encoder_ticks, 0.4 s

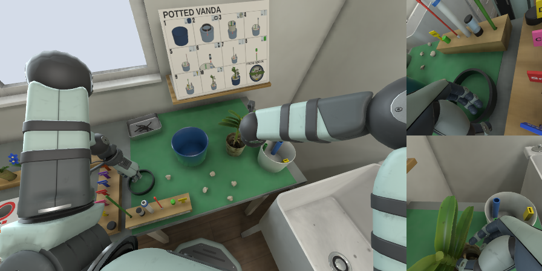R joints 130 -2 43 105 50 10 109, 562 -33 963, 58 52 -63, 27 -85 -45, 16, tips 12 20 104, 13 59 105, 5 37 62, -8 34 55. L joints 123 18 -42 115 -45 -21 -118, 320 375 827, -1 25 -97, -1 97 25, 22, tips 13 -22 104, 20 -56 105, 5 -57 105, -8 -34 55. Torso joints 718. Base. Head 15 51. Camera 128 21 1445, 60 16 -78, 25 -97 0
3522,2025,2540,3248,2615,2156,3292,16,12,20,104,13,59,105,5,37,62,-8,34,55,3452,2257,1572,3355,1530,1807,707,22,13,-22,104,20,-56,105,5,-57,105,-8,-34,55,718,0,0,2048,2214,2631

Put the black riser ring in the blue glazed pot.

3522,2025,2540,3248,2615,2157,3292,16,12,20,104,12,60,105,5,37,61,-8,34,55,3434,2268,1582,3340,1533,1814,706,22,13,-21,104,20,-57,105,5,-57,105,-8,-33,55,718,0,0,2048,2214,2631
